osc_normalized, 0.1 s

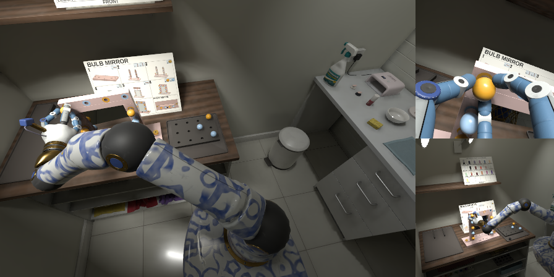R 522 552 295, 99 10 0, 10 -98 -18, 25, tips 0 -21 146, 18 9 146, -18 10 146. Base. Head -10 55. Camera 10 139 755, 56 -10 -82, -17 -99 0

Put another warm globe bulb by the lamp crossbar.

[0.000, 0.000, 0.000, 0.000, 0.000, 0.000, 0.61, 0.000, -0.013, 0.002, 0.000, 0.000, 0.000, -0.009, 0.001, 0.001, 0.000, 0.000, 0.000, 0.000, 0.000]
